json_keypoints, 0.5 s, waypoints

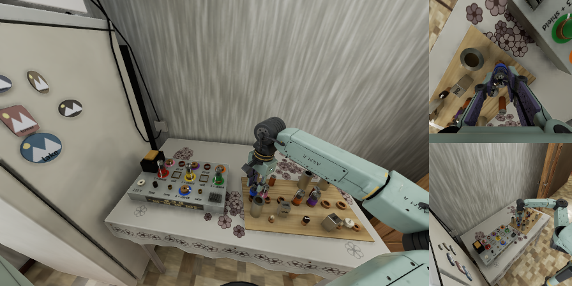R 639 34 107, 0 0 -100, 55 83 0, 27. Base. Head 24 35. Camera 237 35 567, 75 33 -58, 40 -91 0
{"arm": {"points": [638.3, 34.1, 227.2, 625.7, 14.7, 107.1, 651.5, 53.9, 107.2]}, "base": [0.0, 0.0, 0.000], "head": [0.416, 0.615]}

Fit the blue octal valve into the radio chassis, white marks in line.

{"arm": {"points": [608.6, 109.9, 292.7, 598.5, 94.7, 172.6, 619.3, 125.4, 172.7]}, "base": [0.1, 0.1, 0.000]}
